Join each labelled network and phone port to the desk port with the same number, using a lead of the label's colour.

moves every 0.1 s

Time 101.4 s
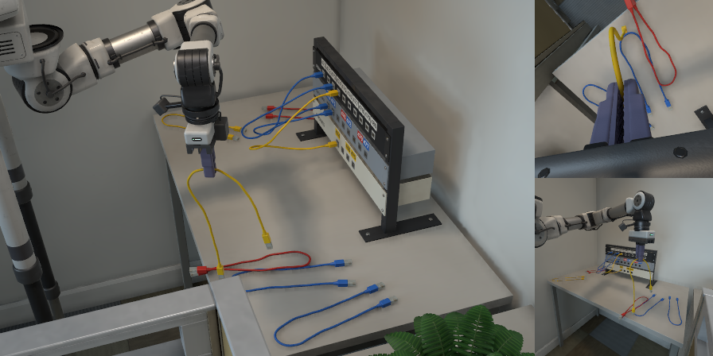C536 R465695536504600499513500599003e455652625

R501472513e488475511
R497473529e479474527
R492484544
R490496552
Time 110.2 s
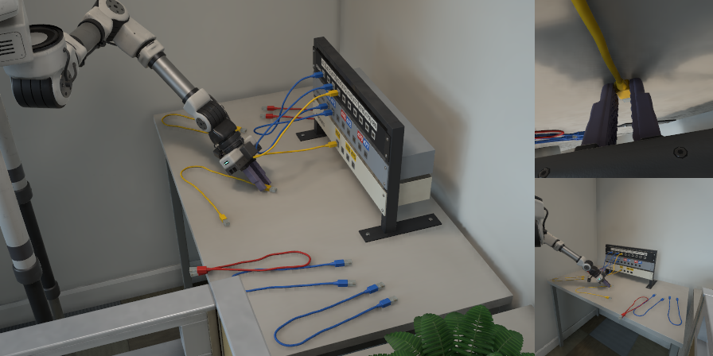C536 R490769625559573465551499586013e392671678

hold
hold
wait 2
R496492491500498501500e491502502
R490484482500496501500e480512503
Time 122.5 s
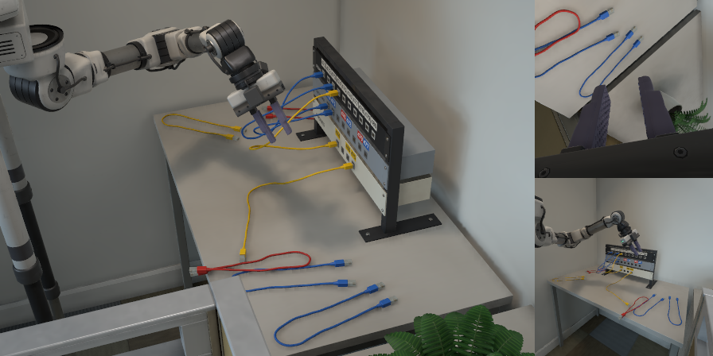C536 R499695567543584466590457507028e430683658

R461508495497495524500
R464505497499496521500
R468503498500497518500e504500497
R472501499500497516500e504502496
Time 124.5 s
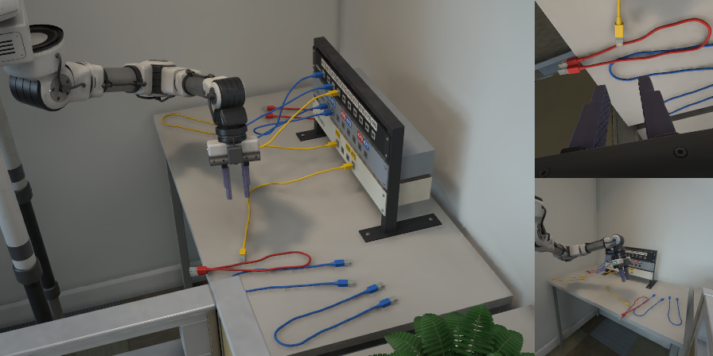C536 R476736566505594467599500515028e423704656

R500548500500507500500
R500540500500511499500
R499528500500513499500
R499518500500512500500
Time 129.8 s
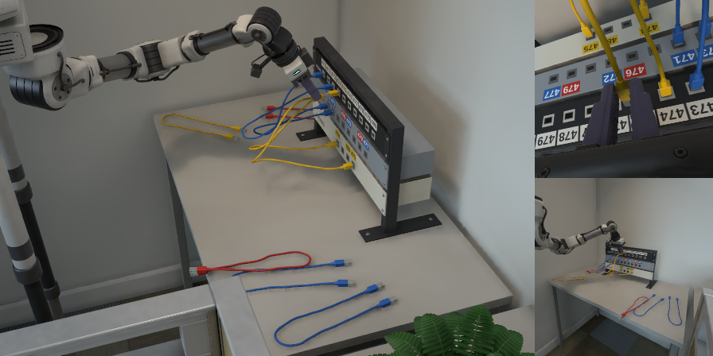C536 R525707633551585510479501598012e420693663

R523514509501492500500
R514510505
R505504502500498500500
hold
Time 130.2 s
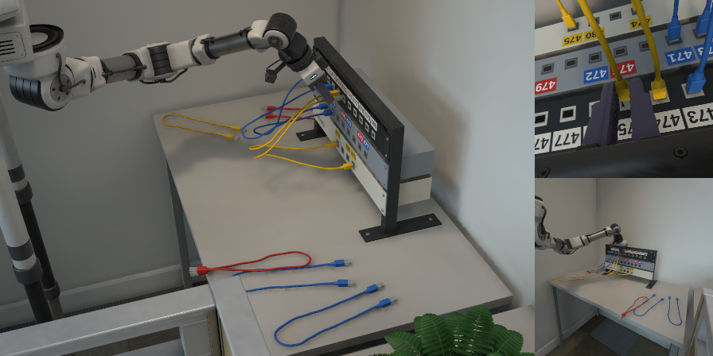C536 R531711636550585515471500596012e424694660

hold
hold
R501501499
R502502498
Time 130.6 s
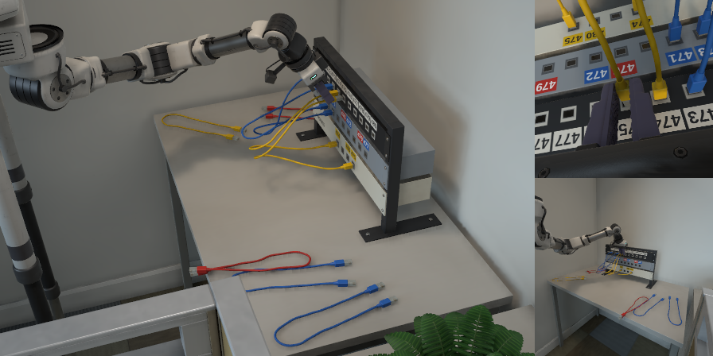C536 R531711636550585515471500596012e424694660

R504503498
R506503500
R507501502
R508500503500500499500
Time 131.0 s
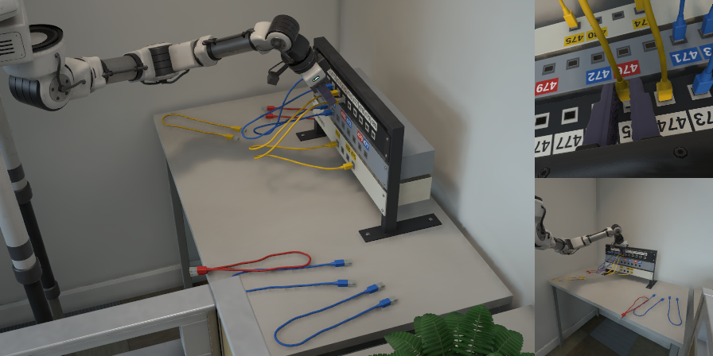C536 R533712635549586515471500596012e426694659

R508500503
R508500503501500497500
hold
hold
R502499501e497498503
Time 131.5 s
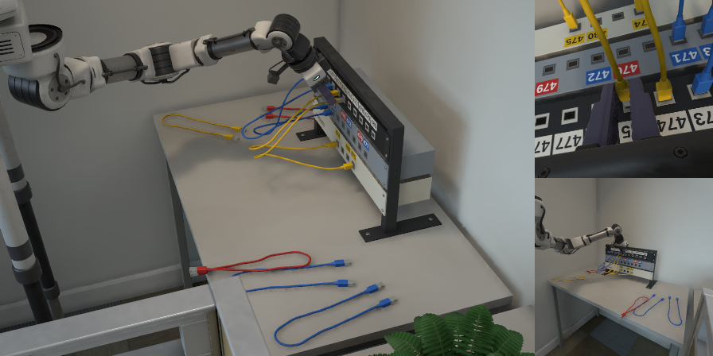C536 R533712635548586515472500596012e426693659

R497499500500500498500
R496499499
hold
hold
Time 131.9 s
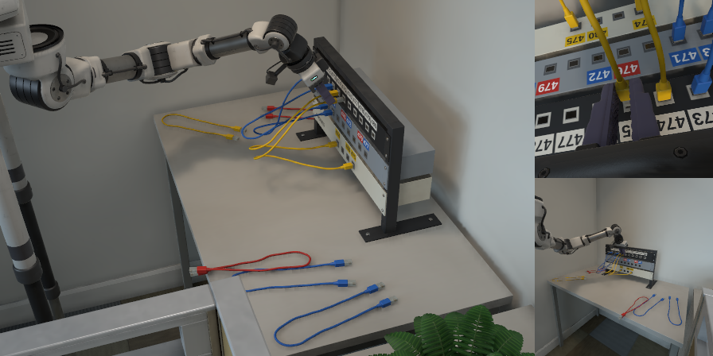C536 R532711635550585515472500596012e424693660

hold
R501500501501500500500
R501500502
R503501502501500500500
R505501502
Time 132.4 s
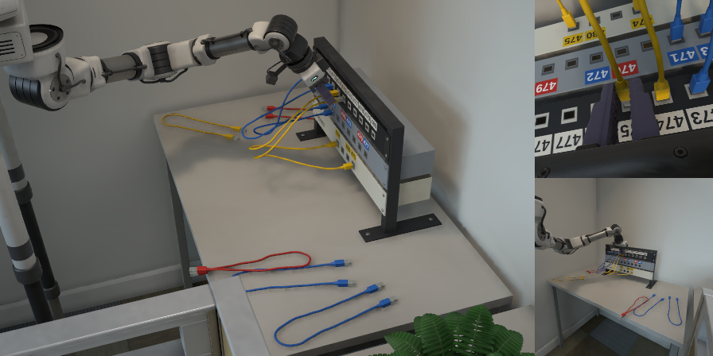C536 R532712636550585516472499596012e424693660

R506501501
R507500502
hold
R504500501
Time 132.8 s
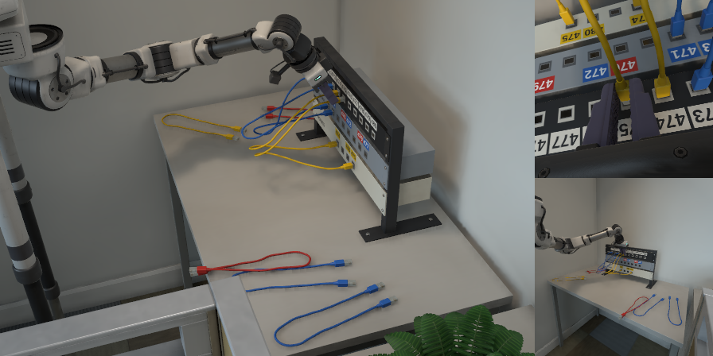C536 R534712636550585516472499596012e426692659

hold
hold
R506500502501500498500
R509500503
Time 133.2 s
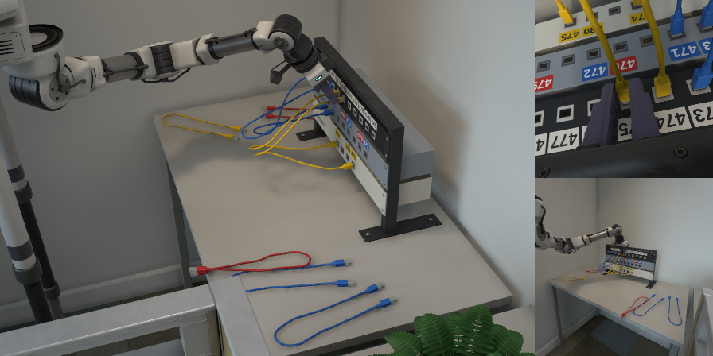C536 R534712636550585516471499596012e426692659

R511500504
R512500504
R511500504501500497500
R509500503
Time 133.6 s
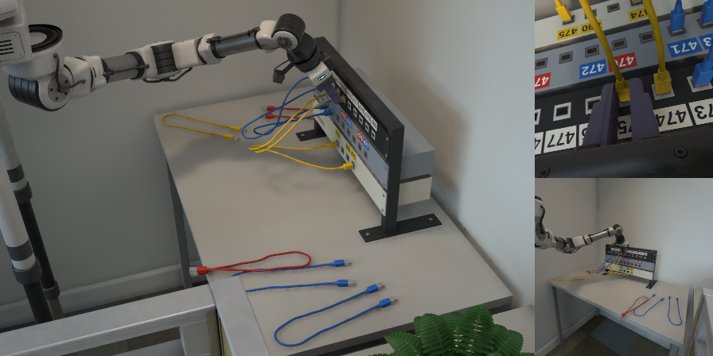C536 R536712637549586516472498596012e428692658

hold
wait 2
R504500502500500497500
R501500501500500498500
R500500500500500499500
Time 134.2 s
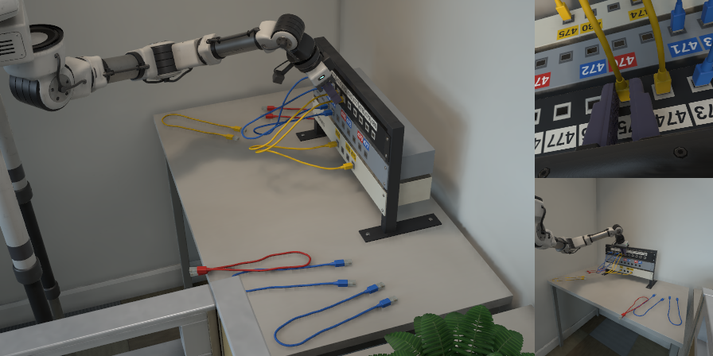C536 R536712637550585516472499596012e427692658

R500500500
hold
hold
R500500500500500500510
R500500500500500500506
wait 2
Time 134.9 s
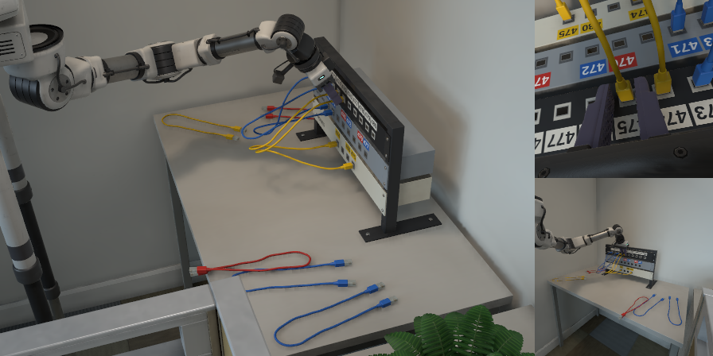C536 R536712637550585516472499596018e427692658

hold
hold
R497495499
R491486498
R486479496500500499510e494492507
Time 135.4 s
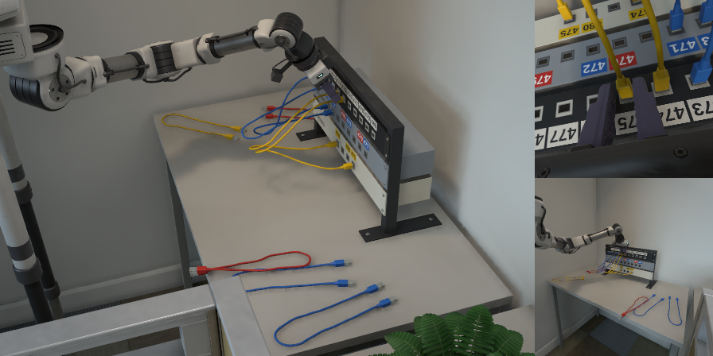C536 R534709636550585516471499596018e427692659

R483477495e493491508
R480478494500500498500e491495508
R477478493500500497500e488497509
R476480492500500497500
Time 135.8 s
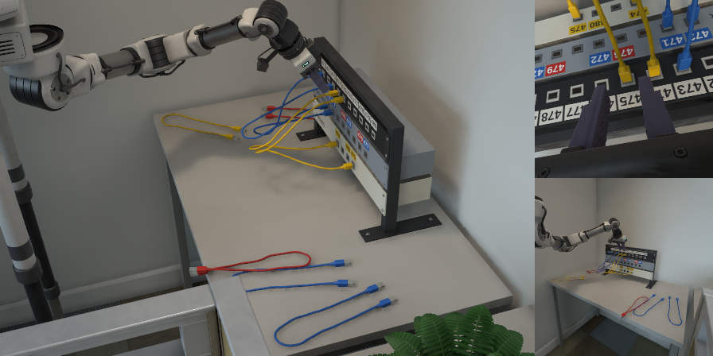C536 R526700634552584516471500596028e422689662

R479483494500500497500
R485489495500500498500
hold
hold
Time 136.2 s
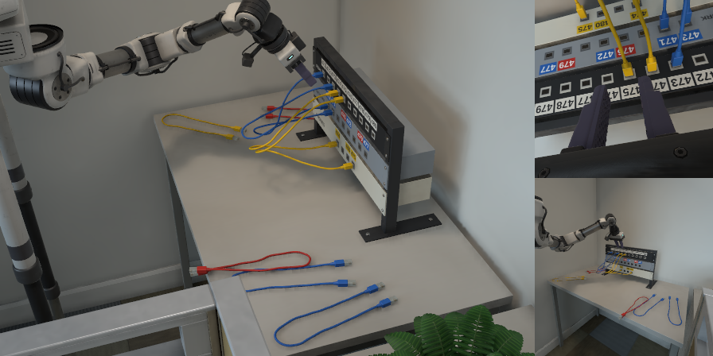C536 R520695632555582516471500596028e419689665

hold
hold
hold
R499501502501501500500
R497504506502504502500e494494505
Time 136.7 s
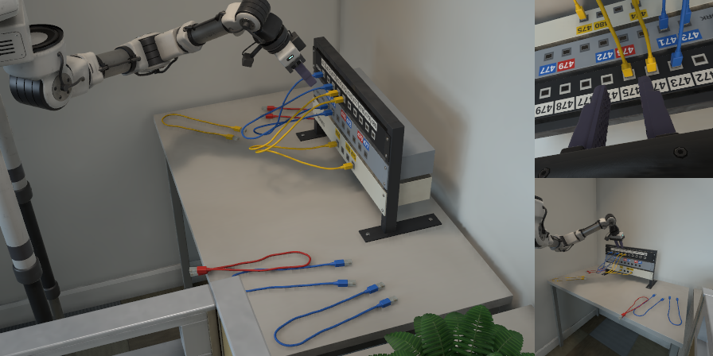C536 R519695632555582516472499596028e419689665

R493509511504508505500e486489511
R488513517505513507500e480486514
R483518523505517509500e473483517
R477523530504519511500e466479519
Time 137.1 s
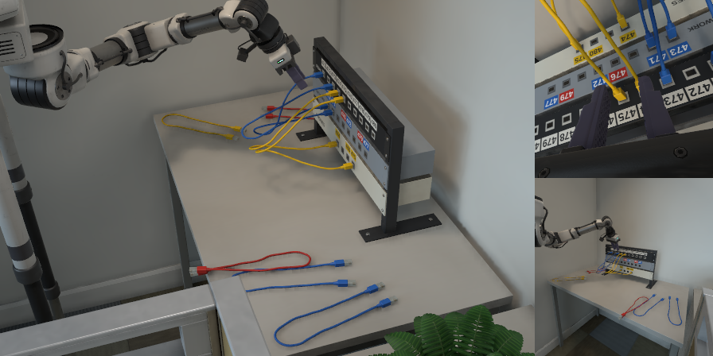C536 R514702640548587512493491599028e411684670

R470526536504521512500e461474519
R463527540502522512500e454474518
R457528543500521511500e451473515
R453527545498519509500e448472512
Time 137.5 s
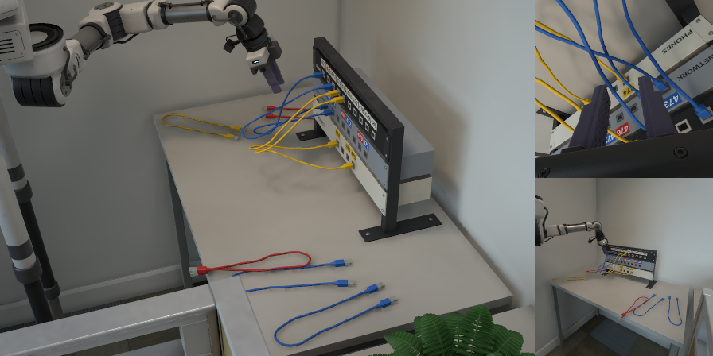C536 R498713657535594501524490597028e393673677

R449525545496517507500e446470508
R448522544495514505500e448473504
R450518542495510502500e454475500
R453515538496508500500e458476497
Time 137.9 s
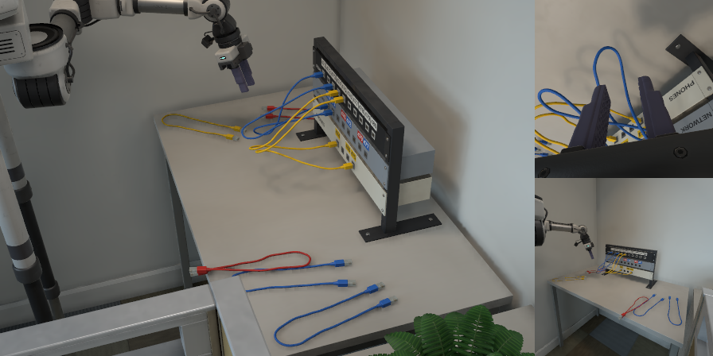C536 R477722675529595489541498591028e372662679

R458512532497505499500e464479495
R467507526498503499500e472484495
R476505519498502499500e482489496
R486503511e488493497
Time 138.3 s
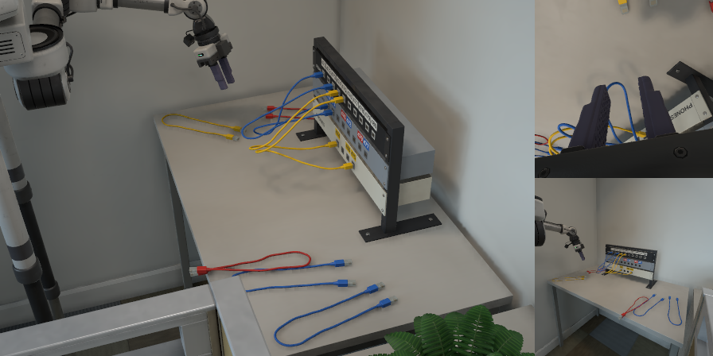C536 R464725685530594484546500589028e360655677

R494501504e496498499
R499500500e500500500
Re500499500
hold
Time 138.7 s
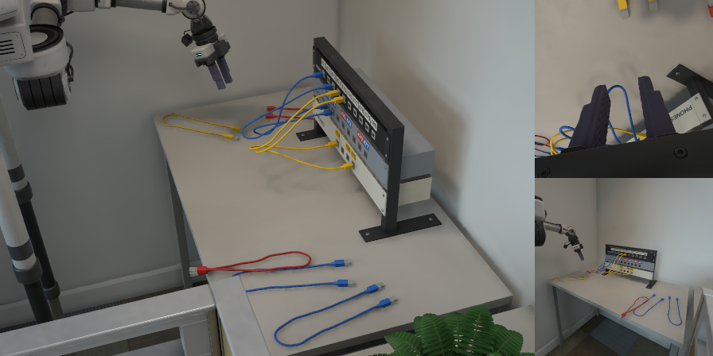C536 R464725685530594484546500589028e358655677

R500502500
R497514503
R494526505
R493533507e497514501
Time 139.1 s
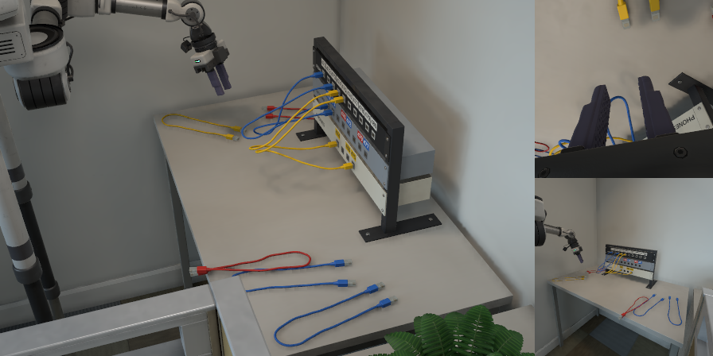C536 R462732687530594484546500589028e358658678

R493535507501499501500
R492535508
R492534507
R493531507
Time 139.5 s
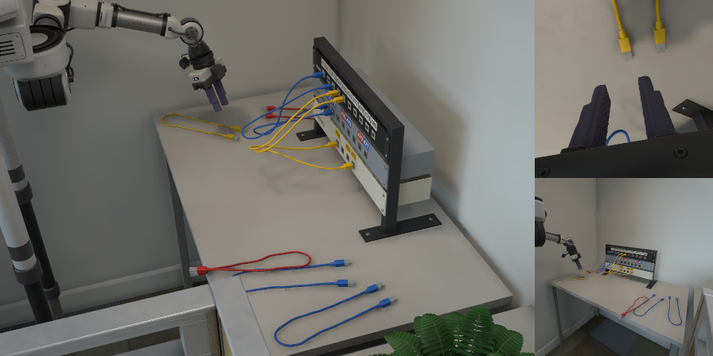C536 R459747690529594485545500589028e357665678

R494526505e500512502
R496516504e500504500
Re500501500
R500500500
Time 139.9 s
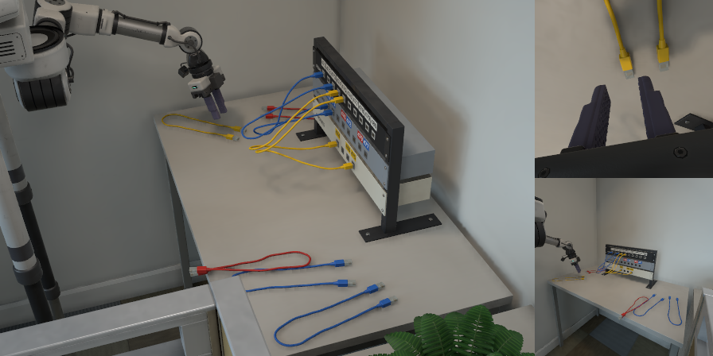C536 R458752691529594485545500589028e357668678

hold
R501502499500500499500
R504513499497500494500
R508525498493500487500
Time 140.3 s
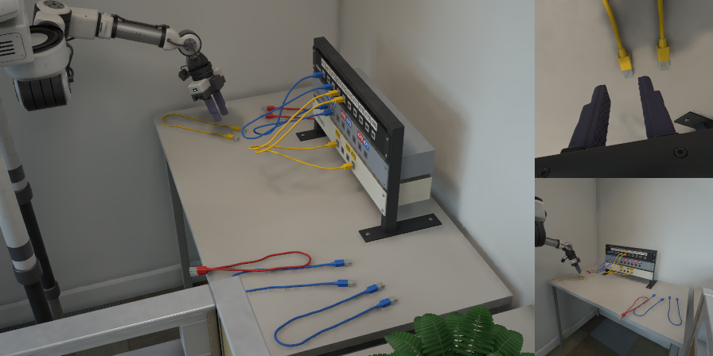C536 R459755691534592482545500589028e357671678

R509531497492500484500
R509531497493500485500e489548490
R507528498495500490500e497535492
R504523499498500495500
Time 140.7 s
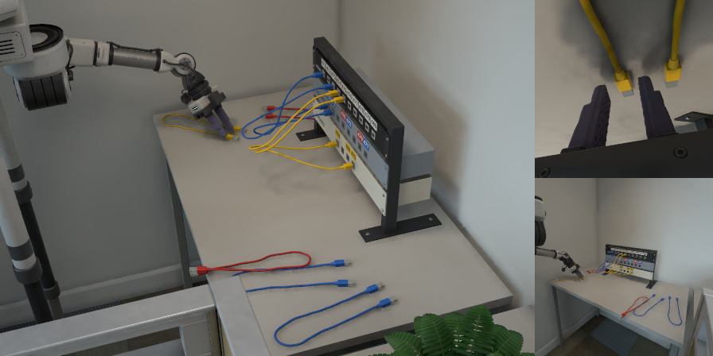C536 R462768690550583474545500589028e352690675

R502514499
hold
hold
R498500502500506500500
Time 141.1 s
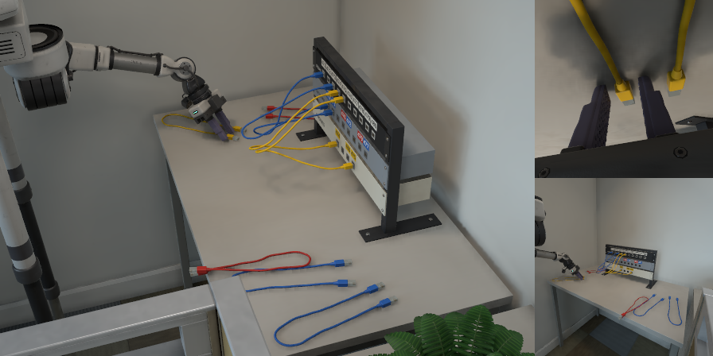C536 R462769690551582474546500589028e353692674

R495498503500512500500
R493497505500516500500
R494497504500515500500
R497499503500510500500
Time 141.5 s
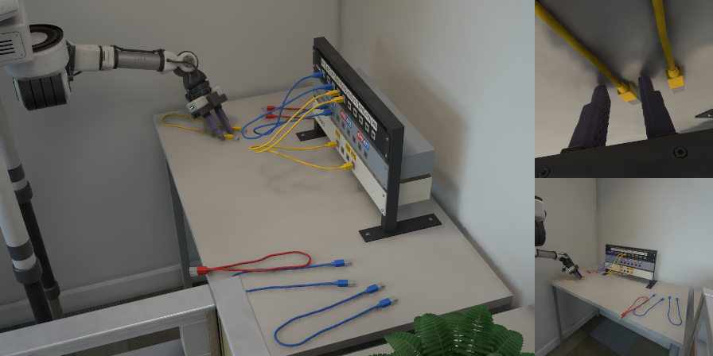C536 R460768691545582464563500578028e356695674

hold
R500500500
hold
R500498500500499500500
R501489499500497500500e496490502
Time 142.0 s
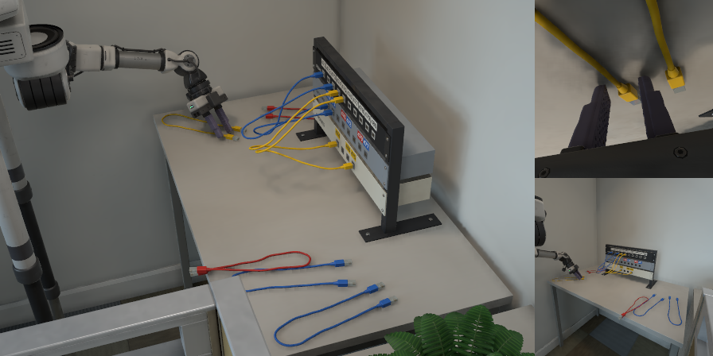C536 R460768691544582463564500577028e356695674

R502481498500494500500
R504486497500488500500
R506497496500484500500
R506507495500485500500
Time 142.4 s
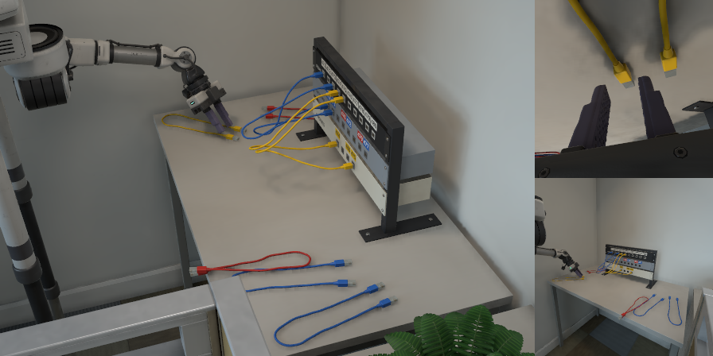C536 R461764690549582470552500586028e352690674

R504511496500488500500e497498500
R502516498
R501516500500498500500
R500512500
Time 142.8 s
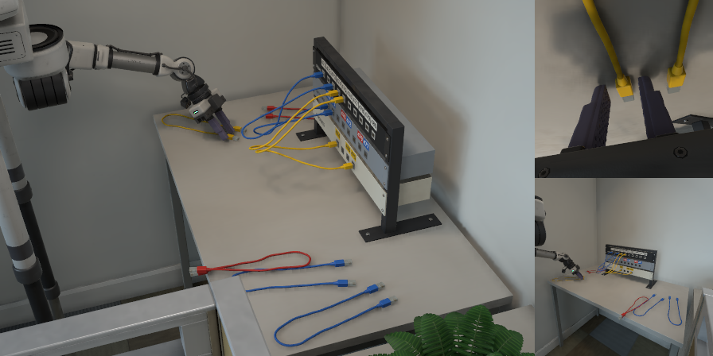C536 R462769689552582476542500591028e352692674

hold
hold
R500503500
R500502500500500501472
hold
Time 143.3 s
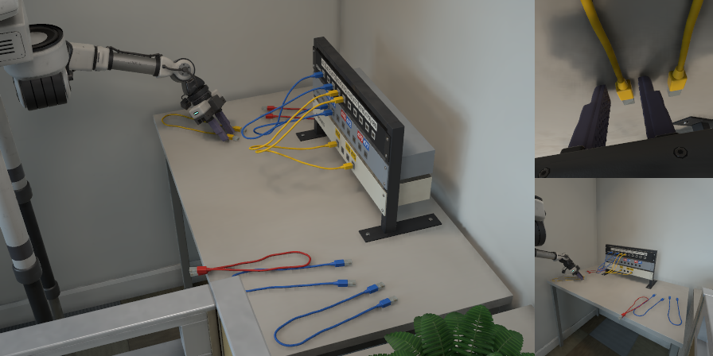C536 R462769689552582476542500591028e352692674

hold
hold
hold
hold
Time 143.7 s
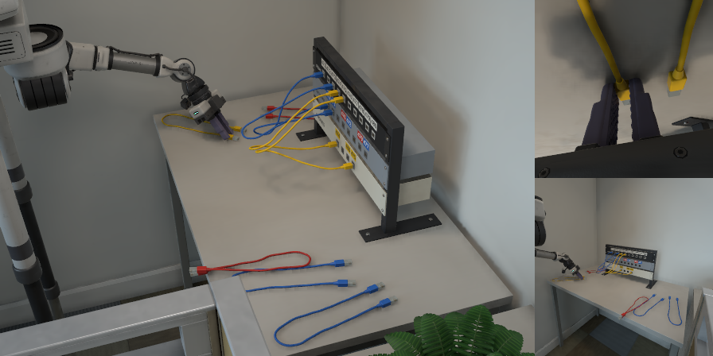C536 R462769689552582476542500591012e352692674

hold
hold
R498491490500500500500
R494482478
R489481462e479478499
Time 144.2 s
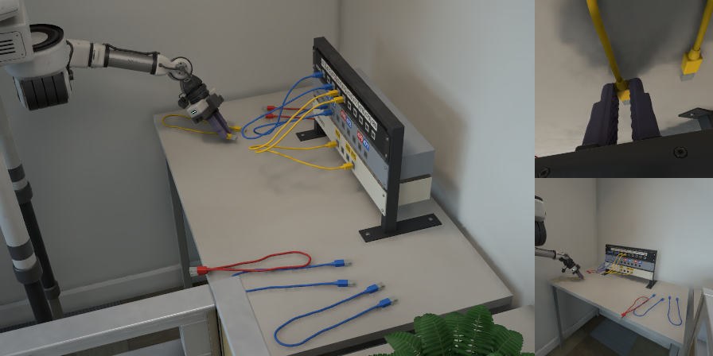C536 R461765684552582477542500591012e349689674

R485488448e479478498
R484493439e480479497
R486493436499500500500
R490490436499499500500
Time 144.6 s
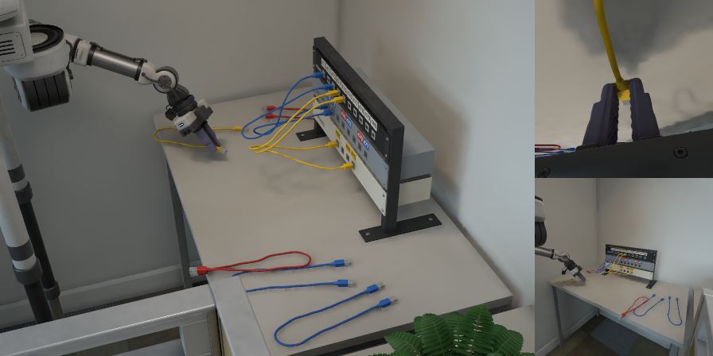C536 R455762659552582477541500591012e341680673

R495486436499497500500
R502482438499496500500
R508481439499495500500
R515479442500493500500
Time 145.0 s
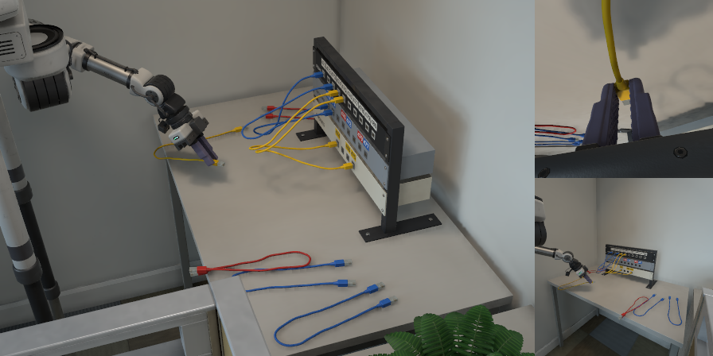C536 R456755633553582480535500594012e342680673

R523478445500491500500
R532479450500488501500
R540482455499485501500
R548485463499482500500
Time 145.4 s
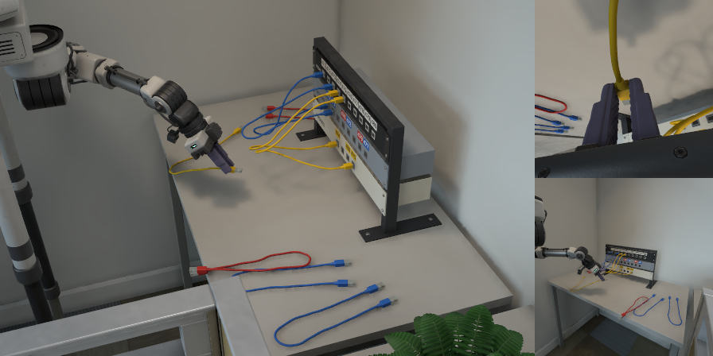C536 R470746613556582490518500598012e362697674

R553488470500480500500
R557490477500480500500e587522482
R559491485500480500500e580511478
R560493500500483499500e563502480
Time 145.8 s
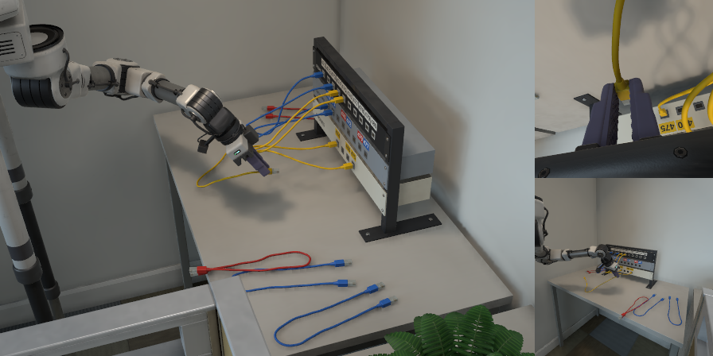C536 R494742604556582506490500599012e397707668

R559495516501487499500e545497485
R554498533501491499500e526493492
R548500541500494499500e515491497
R541505539500496499500e510493498
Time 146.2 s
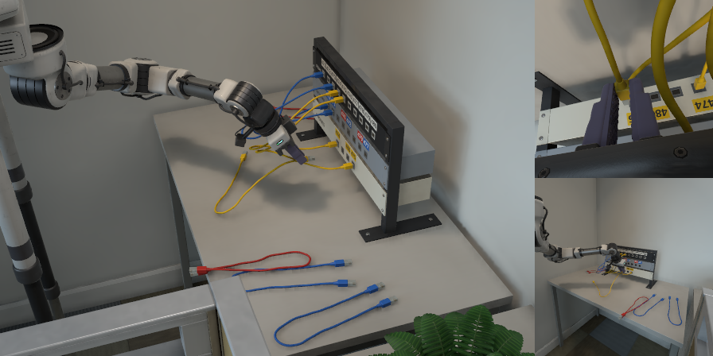C536 R516741617556582513477500597012e411705663

R536510532500497499500e511497496
R532514523501497499500e512501493
R528517518501497500500e513501492
R524518514500497500500e513502491
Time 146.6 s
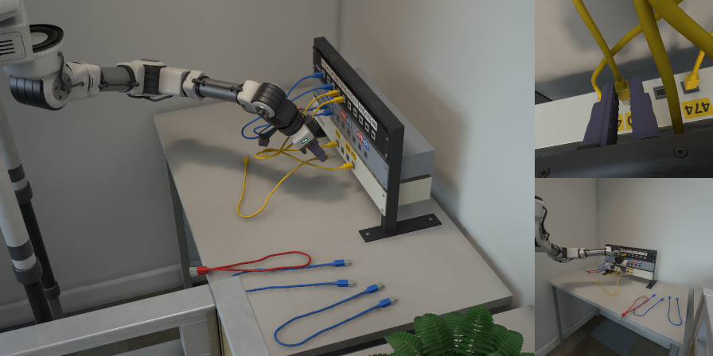C536 R529747625555582516473500596012e416705660

R521517510500498500500e512503491
R513511506e508502494
hold
hold
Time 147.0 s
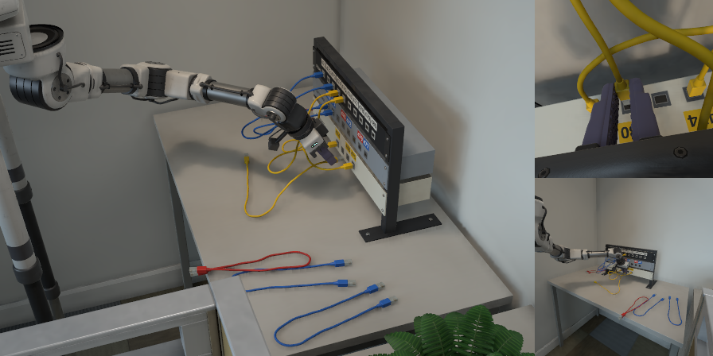C536 R533751627555582517471499596012e420706658

R500500500
hold
hold
hold
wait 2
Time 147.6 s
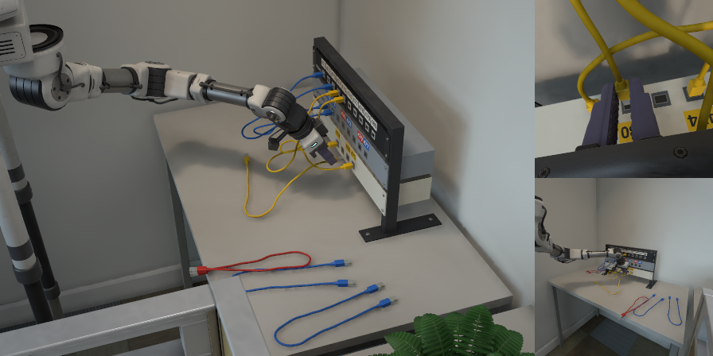C536 R533751627555582517471500596012e420706658

R504500501
R508499501
R509500502
R508502502
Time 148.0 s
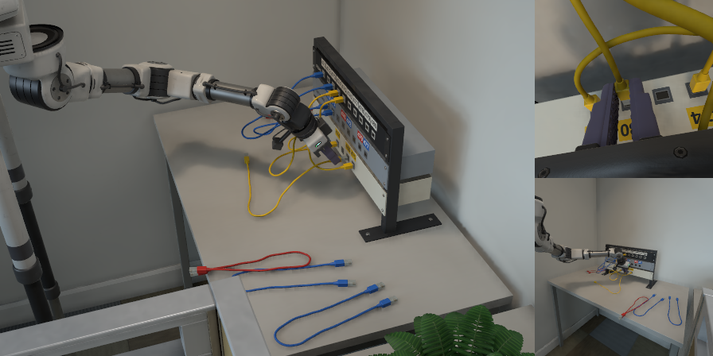C536 R536751628555582517471500596012e421705657

R507502503
R508501502500500499500
hold
R504501501
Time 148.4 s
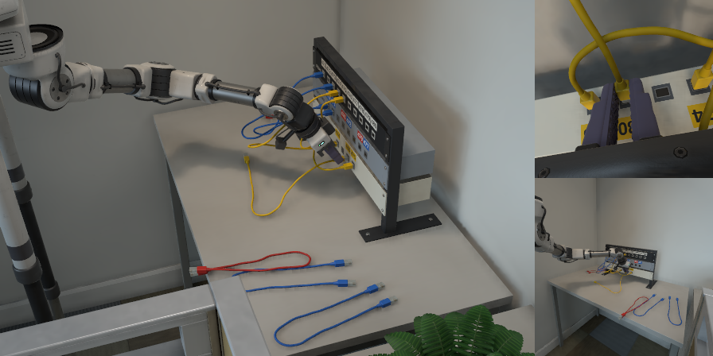C536 R538751628556581517471500596012e423705656

R502501501
hold
hold
hold
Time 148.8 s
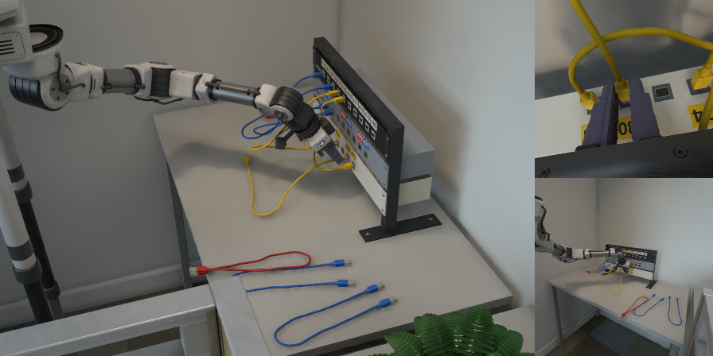C536 R538751628556581517471500596012e423705656

R506501502501500499500
R509501503
R511501504
R512501504500500498500
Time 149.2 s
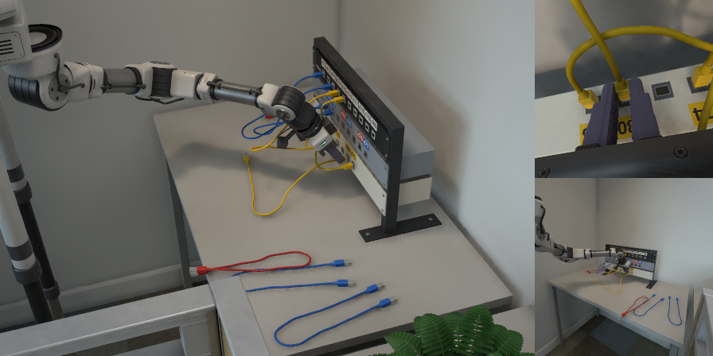C536 R539750629555582517471499596012e424705655

R512501504
R509501503501500497500
hold
hold
R509501504
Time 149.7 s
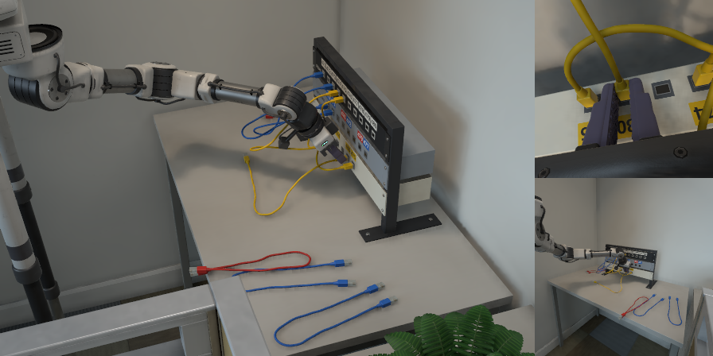C536 R539750629555581517471499596012e424705655

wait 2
R504501502500500499500
R500501501500500500500e499497502
R499501500
hold
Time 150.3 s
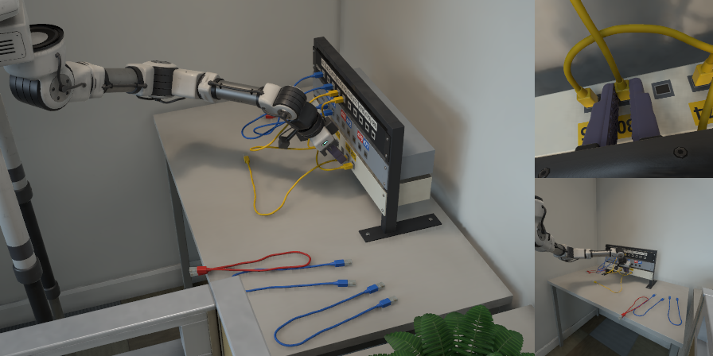C536 R539750629555582517471500596012e424704655

hold
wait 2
R499501501500500500510
R499501501500500500506
hold
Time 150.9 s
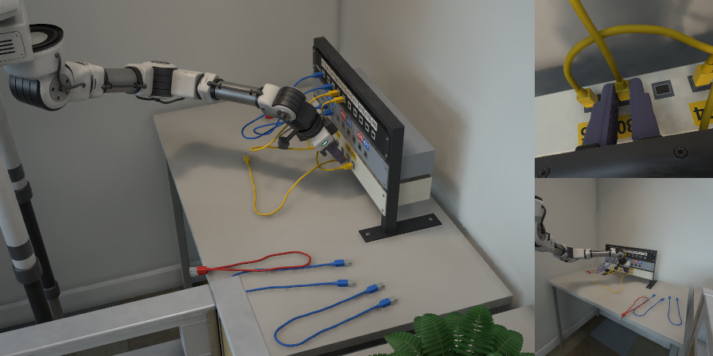C536 R539751629556581517471500596012e424704655

R499501500500500501500
hold
hold
R496494499
